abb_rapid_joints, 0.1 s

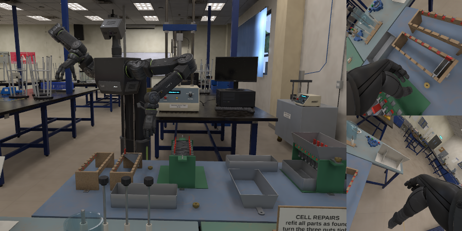R joints 143 23 -116 127 -89 66 -80, 410 -25 496, 0 0 -100, 100 0 0, 81, tips 13 -10 103, 18 89 104, 3 90 105, -11 90 102, -24 88 86. L joints 52 106 -91 128 64 -47 54, 258 422 209, -42 -17 -89, -84 -30 45, 19, tips 12 -23 105, 20 -55 106, 5 -55 105, -8 -34 55, -18 -33 50. Torso joints 913. Base. Camera 1379 1298 562, -83 -53 -17, -54 84 1
T_ROB_R: MoveAbsJ [143.2,23.1,-115.6,126.9,-89.1,65.9,-79.8], vmax, fine, tool0;
T_ROB_R: g_MoveTo 80.6;
T_ROB_R: Set_thumb [12.5,-10.4,103.3];
T_ROB_R: Set_index [17.7,89.0,104.3];
T_ROB_R: Set_middle [3.3,89.6,105.3];
T_ROB_R: Set_ring [-10.5,89.9,102.2];
T_ROB_R: Set_little [-23.7,87.8,85.8];
T_ROB_L: MoveAbsJ [51.6,106.1,-90.6,127.8,63.8,-47.1,53.6], vmax, fine, tool0;
T_ROB_L: g_MoveTo 18.5;
T_ROB_L: Set_thumb [12.3,-23.5,104.5];
T_ROB_L: Set_index [20.2,-54.6,105.7];
T_ROB_L: Set_middle [5.4,-54.7,105.5];
T_ROB_L: Set_ring [-8.3,-33.8,55.0];
T_ROB_L: Set_little [-18.1,-32.7,49.9];
Set_torso [912.7];
Set_base [0.0,0.0,0.0];

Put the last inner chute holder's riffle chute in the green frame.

T_ROB_R: MoveAbsJ [143.2,23.2,-115.6,127.0,-89.1,65.9,-79.7], vmax, fine, tool0;
T_ROB_L: MoveAbsJ [50.2,99.3,-89.6,128.3,64.5,-41.0,30.0], vmax, fine, tool0;
T_ROB_L: g_MoveTo 18.6;
T_ROB_L: Set_thumb [12.4,-23.4,104.3];
T_ROB_L: Set_index [20.2,-53.9,105.7];
T_ROB_L: Set_middle [5.4,-55.5,104.9];
T_ROB_L: Set_ring [-8.4,-33.8,54.5];
T_ROB_L: Set_little [-17.4,-32.6,49.4];
